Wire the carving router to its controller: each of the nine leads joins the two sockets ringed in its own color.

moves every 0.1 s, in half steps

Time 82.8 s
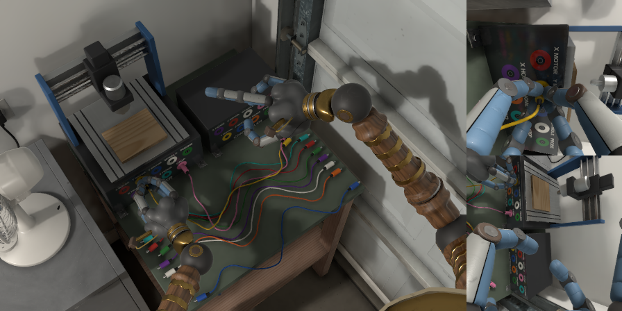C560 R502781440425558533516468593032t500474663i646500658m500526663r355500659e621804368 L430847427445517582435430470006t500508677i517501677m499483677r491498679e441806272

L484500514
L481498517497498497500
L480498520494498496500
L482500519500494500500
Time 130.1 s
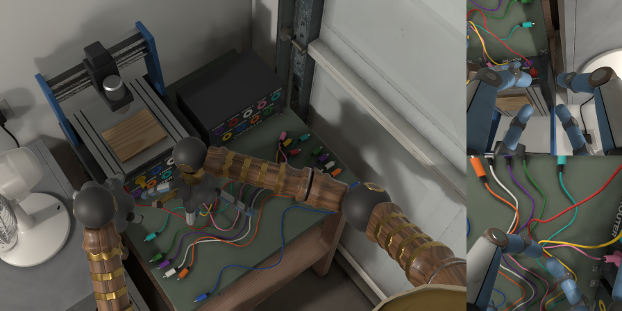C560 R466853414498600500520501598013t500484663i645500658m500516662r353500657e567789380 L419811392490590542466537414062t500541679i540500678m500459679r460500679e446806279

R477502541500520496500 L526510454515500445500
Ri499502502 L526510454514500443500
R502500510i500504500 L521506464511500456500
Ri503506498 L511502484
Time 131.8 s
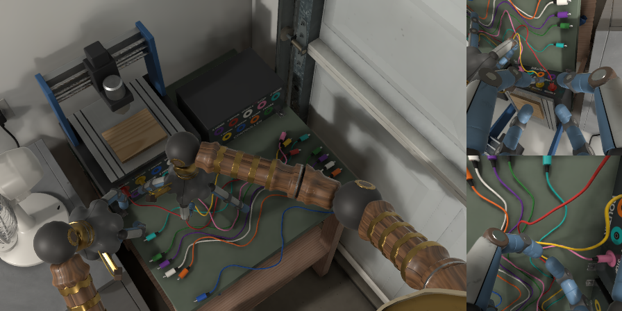C560 R463854417499600500521500598013t500484663i645499658m500516662r353500657e562786380 L424813384521584550482554418062t500541679i540500678m500459679r460500679e449812271

R505548515501518497500i506513494
R507558512i500509500
R514568511497516493500i497508502
R511572515i496508504
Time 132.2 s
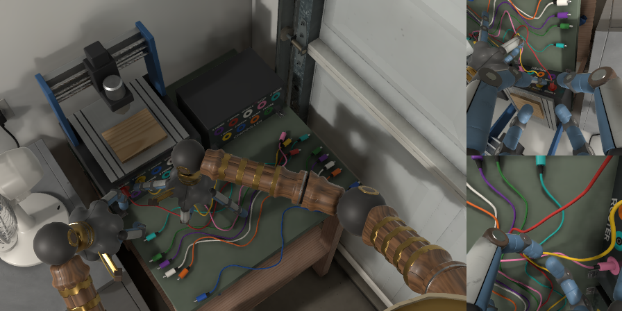C560 R462861417492600503522498598013t500484663i657503645m500516662r353500657e565790378 L425813383521584551482554418062t500541679i540500678m500459679r460500679e449812271

R514576516491518480500i494507506
R510576507i492513508
R488502499492506491500i490518511 B500500498
R507504512i487512512
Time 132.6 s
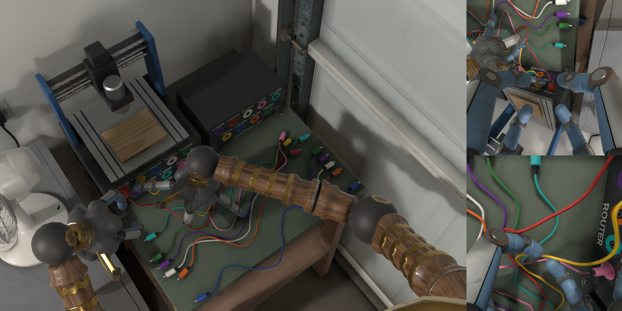C560 R460864420479597508516496599013t500484663i653502650m500516662r353500657e573796376 L424814385521584550482554418062t500541679i540500678m500459679r460500679e449812272

Ri488510510 L508492494
Ri486511512
Ri485510513
R513516510491518484500t500497500i485509512m500503500
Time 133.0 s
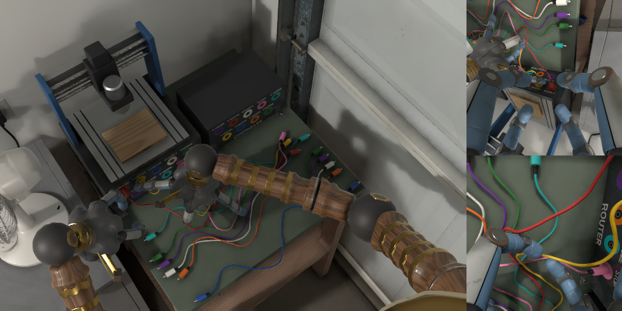C560 R460863420482598507517496599013t500484663i652503651m500516662r353500657e571794377 L424813383521584551483554418062t500541679i540500678m500459679r460500679e449812271

R518542505485522472500i485508513
R524568500480528459500t500497500i484508514
R530582498478530451500i481508516
R500506504500500500500i479513519 B500500500
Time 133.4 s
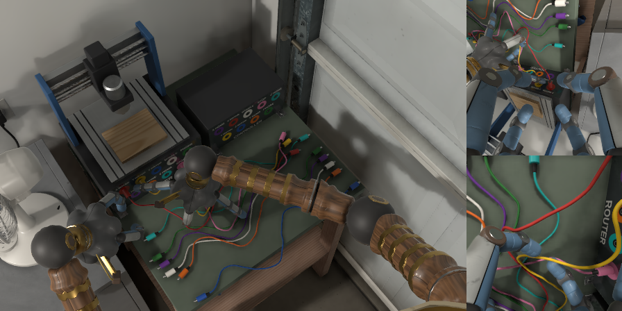C560 R460865419483598507519496598019t500480663i655500648m500519662r353500657e569794376 L423813382521584551483554418062t500541679i540500678m500459679r460500679e449812271

R506506508497502499500i477511520
Rt500501500i482507514 L509494500
Ri480506516
Ri479506516
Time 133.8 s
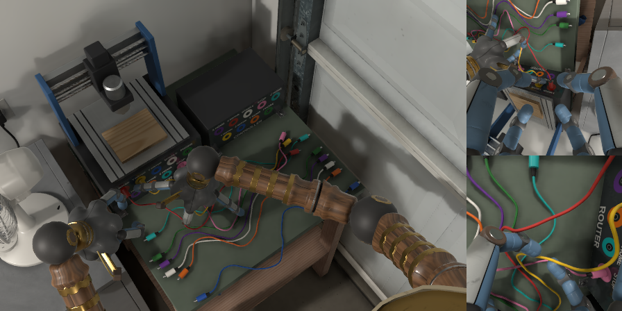C560 R459864420479597508516495599019t500481663i649503654m500519663r353500657e572796376 L424813384521584550483554418062t500541679i540500678m500459679r460500679e449812271

Ri479505516
Ri478504517
R513512505t500501500i483502513m500499500
R519498503492512482500i494499506r501500501 L511504506509498490500
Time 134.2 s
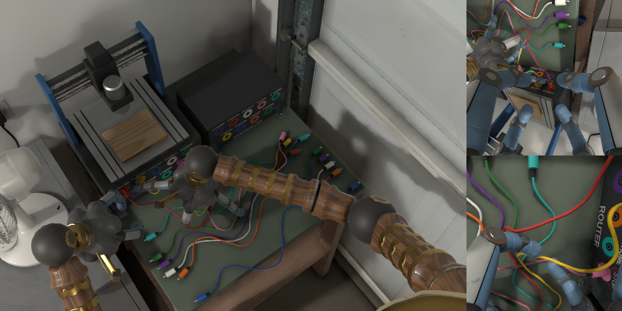C560 R459864420479598508517495599019t500481663i648502655m500519663r353500657e571795376 L424813383521584550483554418062t500541679i540500678m500459679r460500679e449812271

R524478500487516471500t500503498i494499505m500495497r502500502 L525514511521494473500
R525464498485518465500t500506496i492500507m500491494r506500505 L530520513529492466500
R524458496485518465500t500507495i493503507m500489493r509500508e428434521 L530520513528492464500
R523466498487516475500t500505497i491504509r508500507 L523512507521494473500
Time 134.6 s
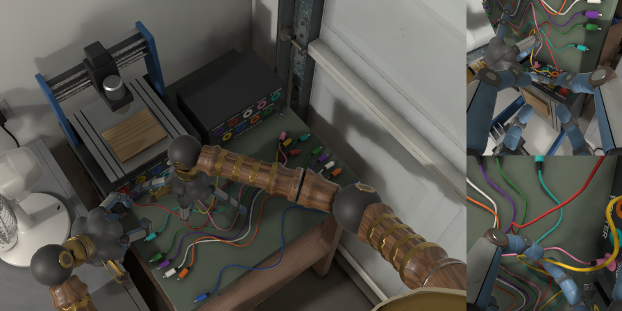C560 R462857419500600501522499598005t500487659i653495650m500511658r359500662e561786380 L429816387535567565501569428062t500541679i540500678m500459679r460500679e456818265

R519484503493512488500t500501500i491505509m500499500r508500506
Rt500499502i492505508m500502503r508500506
Rm500503503
Rt500499502m500503503r499500499
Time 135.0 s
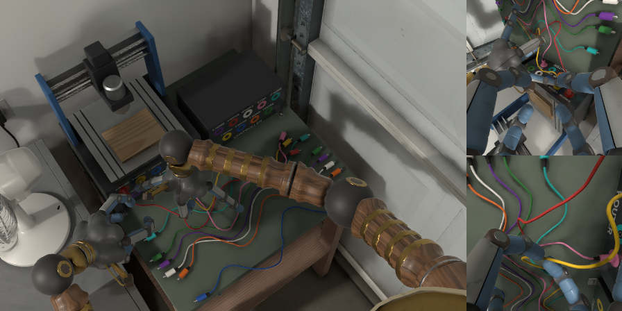C560 R463855418505600498523500597005t500487660i655495649m500511659r370500670e558783380 L430817387538563568506572431062t500541679i540500678m500459679r460500679e458819263

Rr495500496
Rr493500495
Ri491505509m500501501r491500493
R516500506r491500493
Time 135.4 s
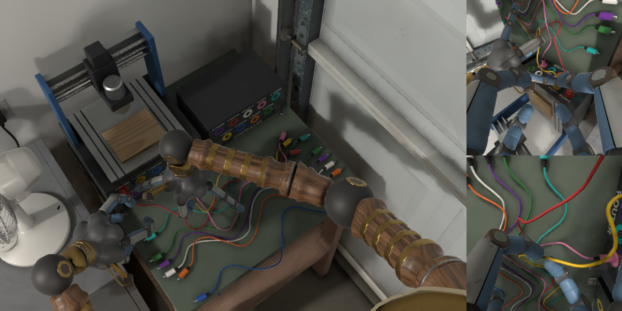C560 R463855418505600498523500597008t500486662i654495649m500513661r366500668e558783380 L430817387538563568505572431062t500541679i540500678m500459679r460500679e458819263

R518512505500508500500t500499501m500501501r493500494
R523534503502504504500r493500494
R530554500500502504500r493500494
R533566496498500501500i491505510r492500494
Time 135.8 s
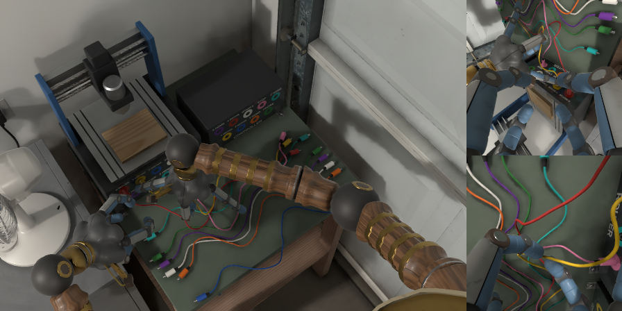C560 R464859418499600500521500598009t500486662i656496647m500514662r364500666e562787379 L430817387538562568505572431062t500541679i540500678m500459679r460500679e458819263

R535572495498500495500
R535576495496502491500
R526562504r497500497
R516546502t500498500i490503510m500503501r497500497e473490499
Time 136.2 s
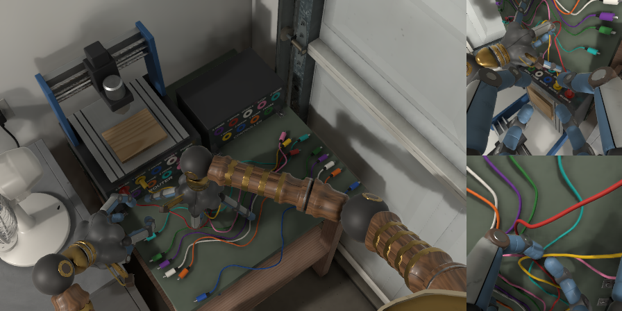C560 R468871418497600501518500598009t500485663i649499654m500514662r357500660e566793376 L431817387538563568505572431062t500541679i540500678m500459679r460500679e458819263

R505524498i495501504
Ri499500501
R502502495499500498500m500504504
R502502495m500504504
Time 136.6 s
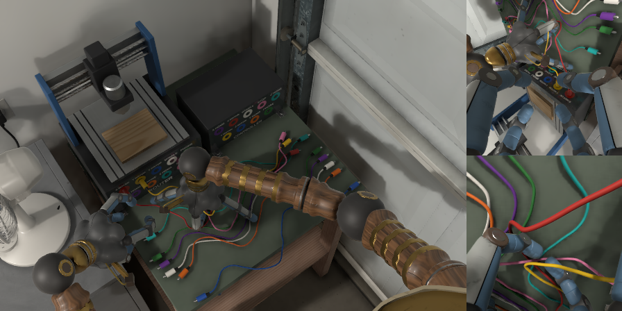C560 R469874418500600500520500598012t500484662i646500657m500515660r355500658e564792376 L431817387538563568505572431062t500541679i540500678m500459679r460500679e458819263

Rt500504500m500499503
Rm500498502
Rt500505500m501502502
Rt500505501
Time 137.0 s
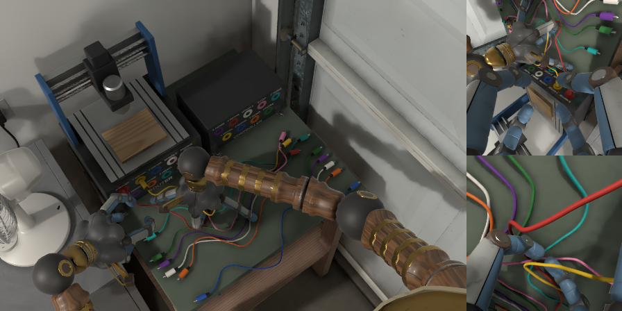C560 R469874418500600500520500598007t500488662i646500658m499514661r354500658e564792376 L431817387538563568505572431062t500541679i540500678m500459679r460500679e458819263

Rt500504500
Rt500505500
Rt500505500
hold
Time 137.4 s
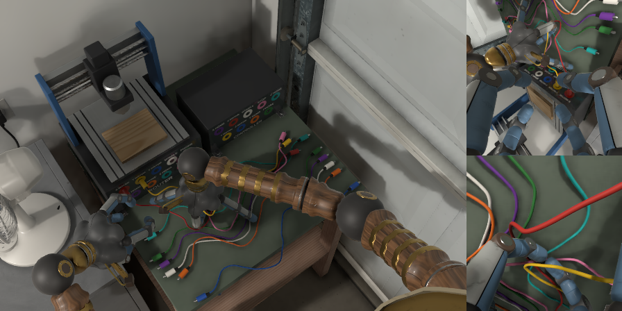C560 R469874418500600500520500598003t500494663i646500658m499516661r354500658e564792376 L431817387538563568505572431062t500541679i540500678m500459679r460500679e458819263

Rt500505501
Rt500501498m501499500
Rt500500499m501501501
Rt500502497i498500502m501496498r502500502
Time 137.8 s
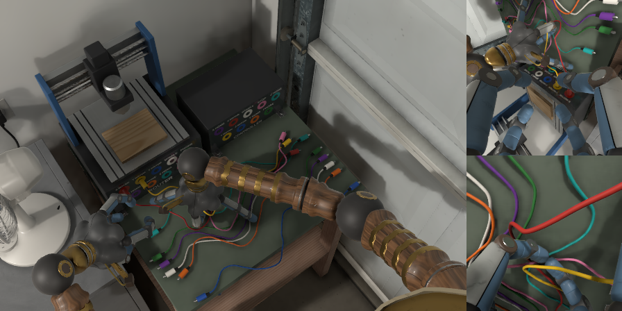C560 R469874418500600500520500598001t500495662i646500658m499516661r354500658e564792376 L431817387538563568505572431062t500541679i540500678m500459679r460500679e458819263

Rt500506495i494500505m501492496r507500506
Rt500508494i492500506m501490494r508500506
Ri492500506m500491495r508500506
Rt500506495i492500506r508500506
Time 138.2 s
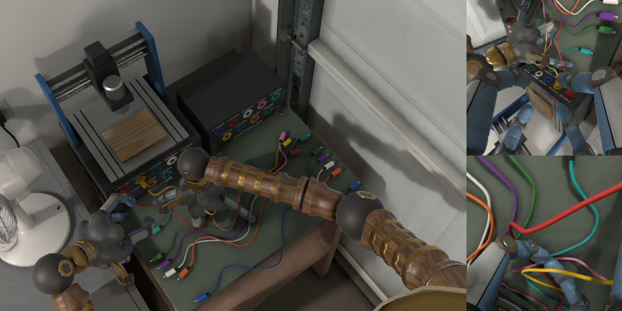C560 R469874418500600500520500598000t500497662i639500663m500514660r360500662e564792376 L431817387538563568505572431062t500541679i540500678m500459679r460500679e458819263

Ri492500506r508500506
Ri494500504
Rt500500497i497500502m500496497r504500503
R501500497t500491500i504500497m500502501r497500498
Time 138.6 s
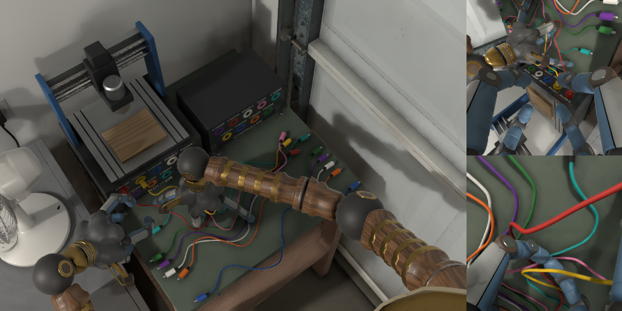C560 R469874418500600499520500598000t500496662i638500664m500513660r361500663e564792376 L431817387538563568505572431062t500541679i540500678m500459679r460500679e458819263

Rt500485501i505500496m500506503r493500494
R503496497t500491502i506500495m500503504r493500494
R503474497t500495501i506500495m500503504
R502452499i504500497m500503503
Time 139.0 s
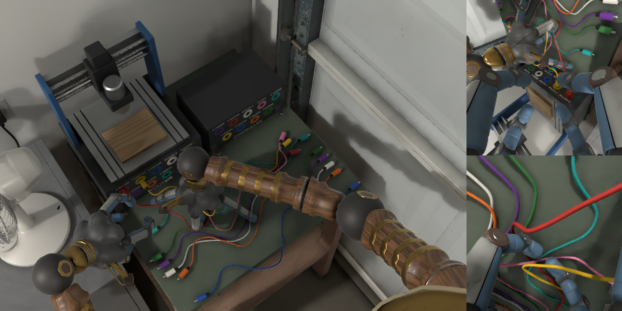C560 R469872417500600499519501598013t500484663i645500659m500516663r354500658e565792377 L431817387538563568505572431062t500541679i540500678m500459679r460500679e458819263

R502440499m500501501
R501440497
R501440497
R501442497m500500499e496478517
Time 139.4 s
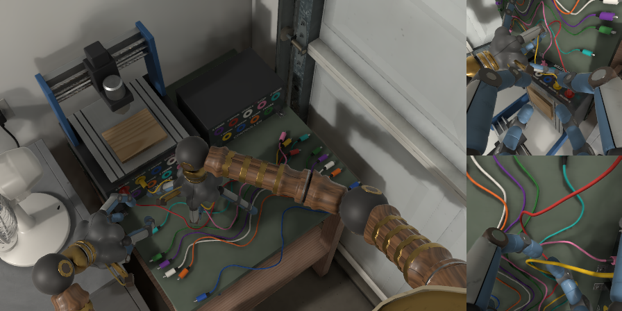C560 R469859417500600500519500598014t500483663i646500658m500517663r354500657e566789379 L431817387538563568505572431062t500541679i540500678m500459679r460500679e458819263

R502462499e497482512
Ri502500498e493490505
Ri502500498
hold
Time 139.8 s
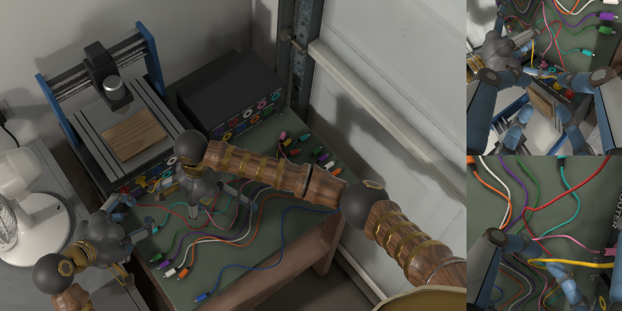C560 R469854418501600499520501598014t500483663i643500660m500517662r354500657e566787381 L431817387538563568505572431062t500541679i540500678m500459679r460500679e458819263

R506498493501496502500i503499497 L500498496498498496500
R533498475501482502500i506499494 L491488484490498483500
R560496454500464500500i507499492 L482476473483500466500
R572496446500456500500i508500491e574530494 L479470468479500457500
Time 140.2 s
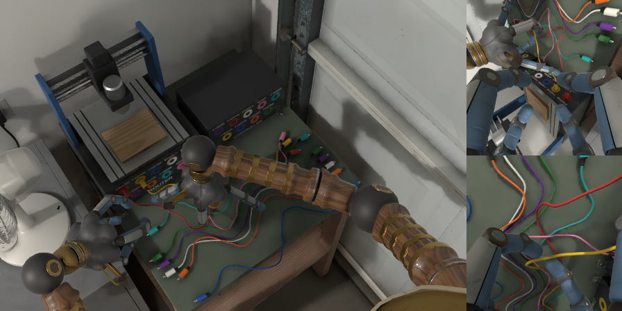C560 R475854413500600500506500600014t500483663i644500660m500517662r354500657e574792380 L429815384545562564515566426062t500541679i540500678m500459679r460500679e455817265

R569498448500458500500i505500495e569522494 L480472469480500459500
R543500468499474498500 L487482480487500475500
R517500488i503500497 L497494493494500492500
hold
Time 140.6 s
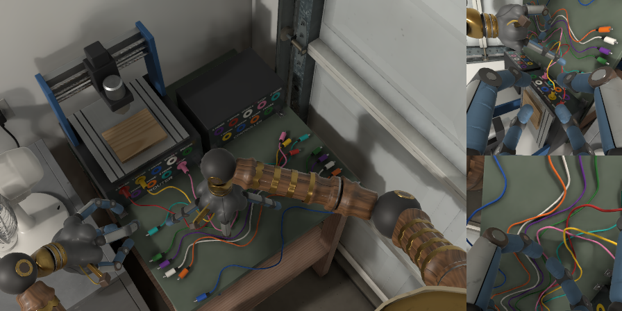C560 R484854405500600500485500599014t500483663i645500659m500517662r354500657e585795378 L426811380557558558528553420062t500541679i540500678m500459679r460500679e450813268

R500500500
hold
L501498497
hold
R504498498 L500498496
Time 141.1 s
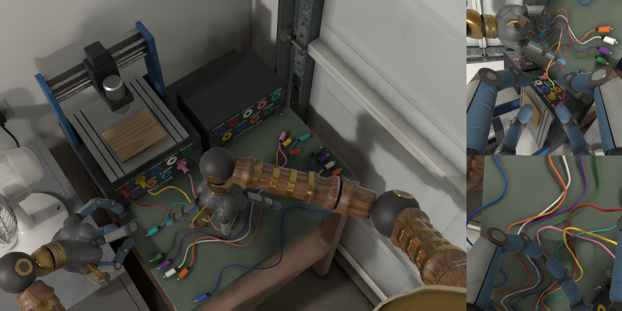C560 R484854406501600500486500599014t500483663i645500659m500517662r354500657e584795379 L426811380557558558527553420062t500541679i540500678m500459679r460500679e450813268

hold
R502498499
hold
hold
R502498510500480500500 L529508520503500501500
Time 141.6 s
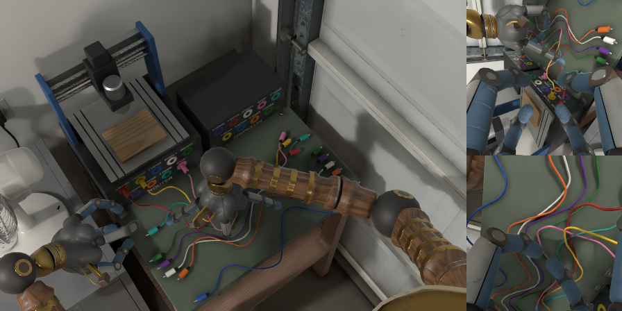C560 R484854406501600500484500599014t500483663i645500659m500517662r354500657e585795379 L426811380557558558527554420062t500541679i540500678m500459679r460500679e450813268

R503498523501458502500 L555520541504498505500
R506498528499452503500 L567524549505498507500
R505498526498452501500 L563520544504498505500
R502498525500452500500e496468526 L540512526
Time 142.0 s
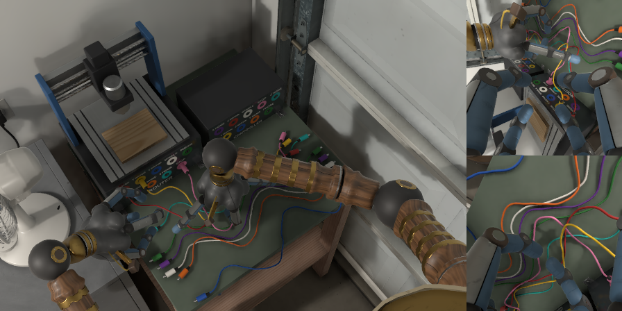C560 R485854412500600499449501586014t500483663i645500659m500517662r354500657e585790382 L440816391555558560526556422062t500541679i540500678m500459679r460500679e456816269

R502498525500452500500e496468526
R503496527500452500500e496470521 L498498496
R502496523501452502500e495474518
R502498525501452502500e494474516
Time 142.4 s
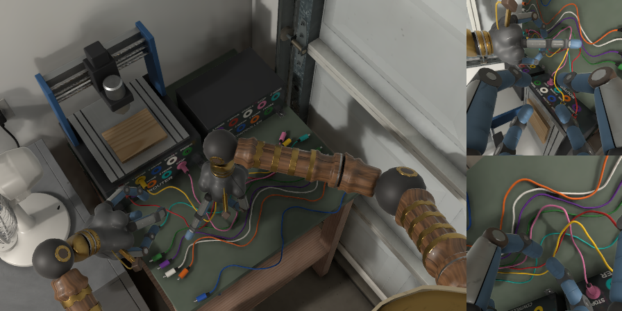C560 R486854418500600499421500561014t500483663i645500659m500517662r354500657e586784387 L440816391554558561527557422062t500541679i540500678m500459679r460500679e457816269

R504496524500456500500
R504496514500474500500
R501498502
hold
hold
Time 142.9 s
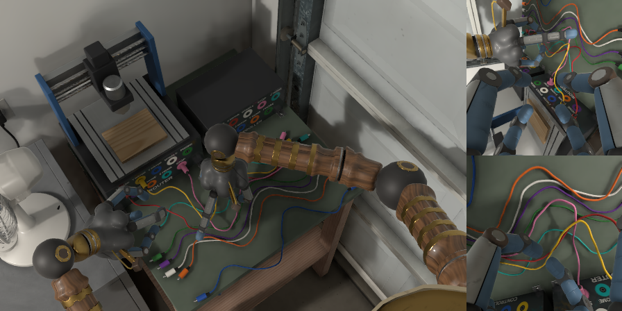C560 R486854421500600499412500548014t500483663i645500659m500517662r354500657e586781389 L440816391554558561527557422062t500541679i540500678m500459679r460500679e457816269

hold
hold
R495516493500522500500
R492534491500546500500
R488542488500554500500
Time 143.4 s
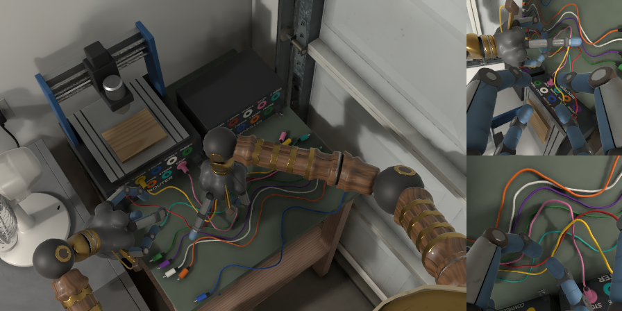C560 R485858420500600499422501562014t500483663i645500659m500517662r354500657e584784387 L440816391554558561527557422062t500541679i540500678m500459679r460500679e457816269

R489540490502552499500e478524479
R489538490502550499500e479520481
R492536491503548501500e480522480
R494536492501540502500e483520481
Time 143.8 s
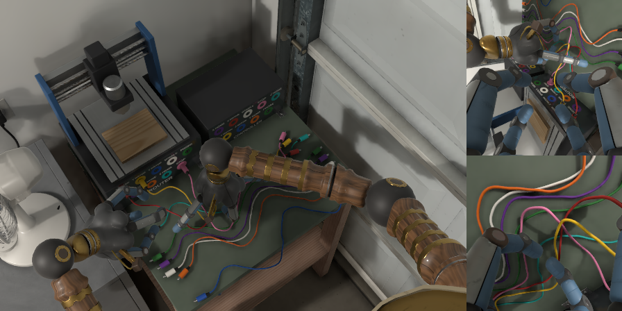C560 R482867419500600500452500587014t500483663i645500659m500517662r354500657e580790382 L440816391554558561527557422062t500541679i540500678m500459679r460500679e457816269

R494532492501530502500
R496528495500518500500
R499524494500510500500t500503500i501500499m500498500
R501514497t500505500m500496500
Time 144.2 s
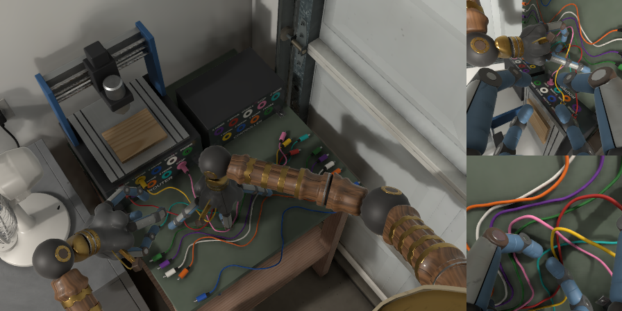C560 R481874418500600499467501594013t500484663i644500659m500517662r354500657e578793379 L440816391554558561527557422062t500541679i540500678m500459679r460500679e457816269

Rt500505500m500496500
Rt500504501m500496501
Rt500504501m500496501
Rt500504500m500496500
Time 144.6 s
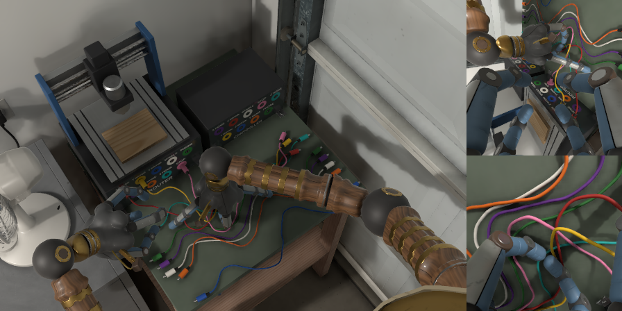C560 R481874418499600500467500594002t500490663i643500660m500512663r354500657e579793379 L440816391554558561527557422062t500541679i540500678m500459679r460500679e457816269

Rt500505500m500495500
Rt500505500m500495500
Rt500503500m500498500
Rt500503497m500494496r502500502
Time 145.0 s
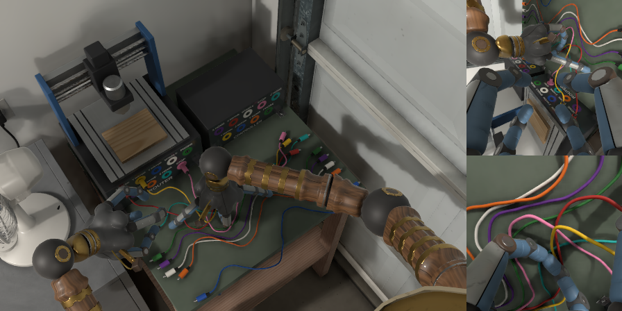C560 R481873418499600500467500594000t500494664i643500660m500510664r354500657e579793379 L440816391554558561527557422062t500541679i540500678m500459679r460500679e457816269

Rt500506494i498500501m500489492r507500506
Rt500509492i494500505m500486489
Rt500509493i492500506r508500506
Ri494500505r508500506
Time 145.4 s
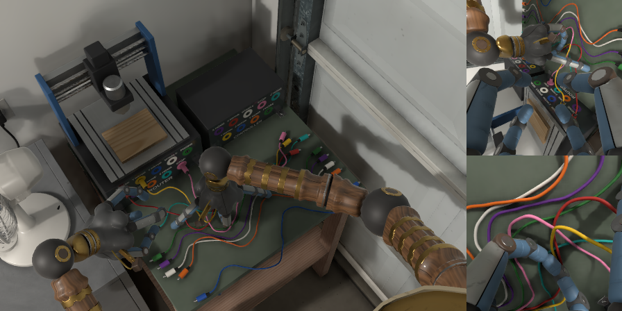C560 R481874418500600500467500594000t500494663i637500665m500509663r357500660e578793379 L440816391554558561527557422062t500541679i540500678m500459679r460500679e457816269

Ri494500505
Ri494500504r508500506
Ri493500505
hold
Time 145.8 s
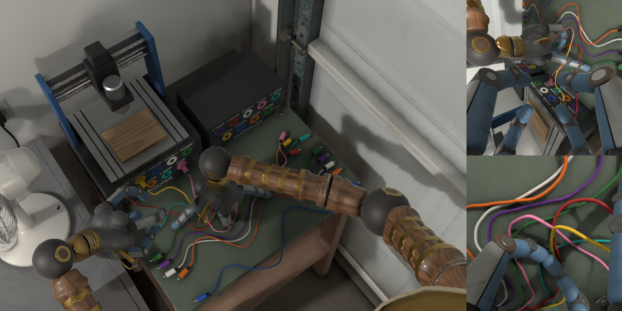C560 R481873418499600500467500594000t500494663i634500667m500509663r358500661e578793379 L440816391554558561527557422062t500541679i540500678m500459679r460500679e457816269

R503486497
R504464498
R506440504501500502500r508500506
R508422508500502504500r508500505e513478520
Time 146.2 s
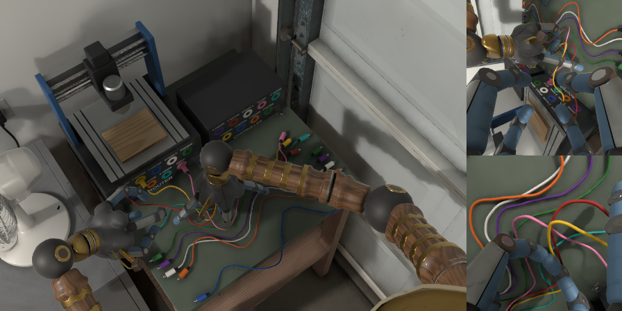C560 R482864418498600500467500595000t500494663i628500672m500509663r367500668e580792380 L440816391554558561527557422062t500541679i540500678m500459679r460500679e457816269

R513412514497506508500r508500505e523476523
R517408519495508513500r508500505e531484517
R524406524494512520500r508500505e543494509
R528406529492516526500r509500504e550498504
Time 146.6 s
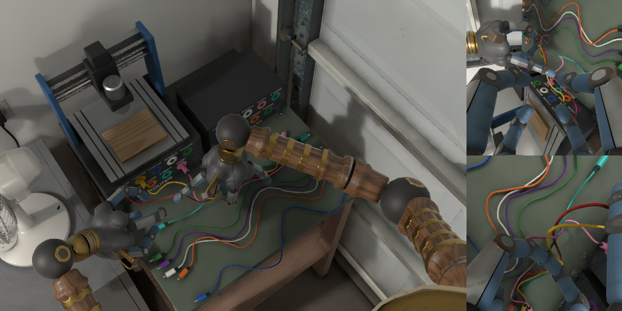C560 R485844423485599497475499597000t500494663i628500672m500509663r378500674e589790384 L440816391554558561527557422062t500541679i540500678m500459679r460500679e457816269

R530408533489518529500r506500503e551502502
R529412531490518531500r505500502e547504497
R525420528491516528500e539506494
R521430523493514525500e530506493
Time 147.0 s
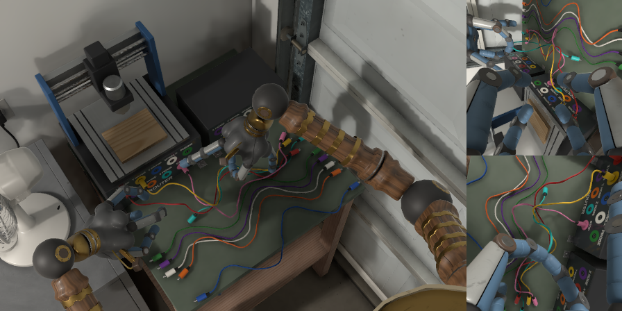C560 R491826430464593494488502599000t500494663i628500672m500509663r384500677e601791383 L440816391554558561526557422062t500541679i540500678m500459679r460500679e457816269

R515444515494512520500e522506495
R508456508495510518500
R503466503497508512500
R502472499498506510500
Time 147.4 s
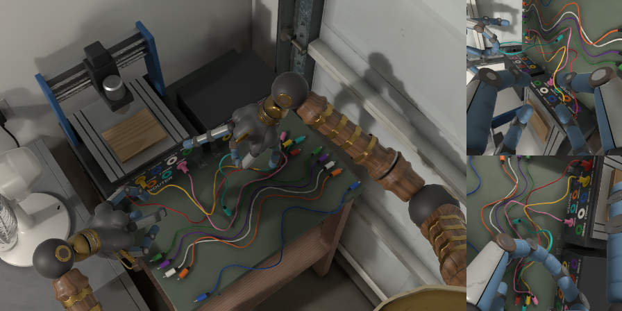C560 R492817432453588494494504600000t500494663i628500672m500509663r384500677e605793381 L440816391554558561527557422062t500541679i540500678m500459679r460500679e457816269

R501476497498504510500
R501476497498504510500
R501476497498506510500
R501476497498506510500
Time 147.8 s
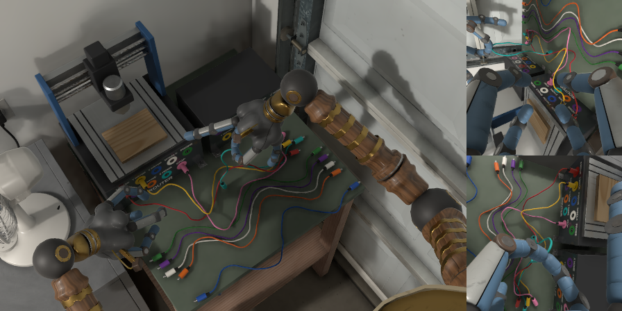C560 R492812432446584495498505600000t500494663i628500672m500509663r384500677e607795379 L440816391554558561526557422062t500541679i540500678m500459679r460500679e457816269

R500472496497504508500
R500464496496504506500
R500454496498502505500e502484514 L518510516499496503500
R501446497 L543524542497494503500
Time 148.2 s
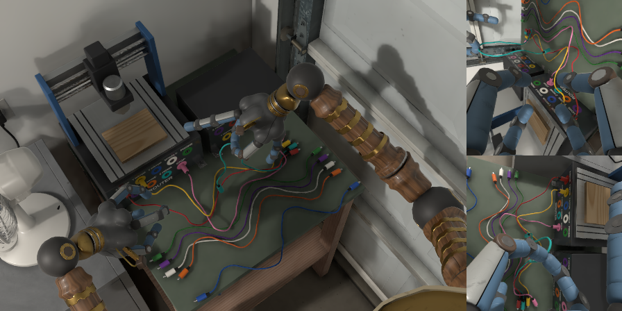C560 R492803432442581494500507600000t500494663i628500672m500509663r384500677e607794380 L443818394553559561527556422062t500541679i540500678m500459679r460500679e458816269

R501440497501500502500 L558532557497494503500
R499436498 L559534559497492503500
R498454496 L559534559498492505500
L559534559498492505500
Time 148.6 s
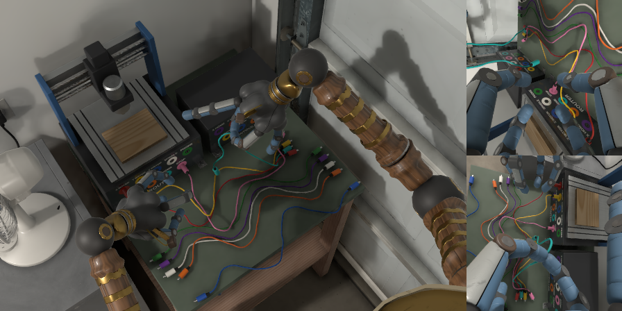C560 R492792432442581495500507600000t500494663i628500672m500509663r384500677e607788384 L456826408548562562529555422062t500541679i540500678m500459679r460500679e462816273

L559534559497492503500
L558534557497490503500
R501498497 L542522541
L517508514
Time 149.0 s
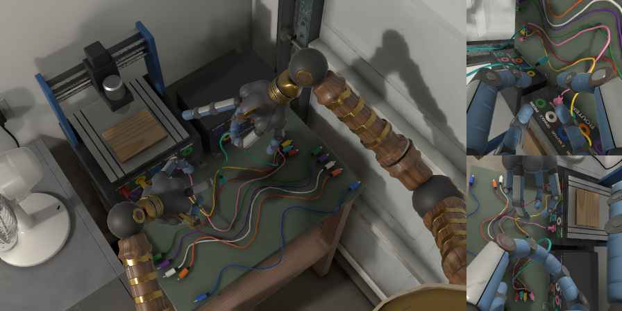C560 R492793433442581494500507600000t500494663i628500672m500509663r384500677e606788384 L466832418544564563532554422062t500541679i540500678m500459679r460500679e467815278

hold
hold
hold
hold
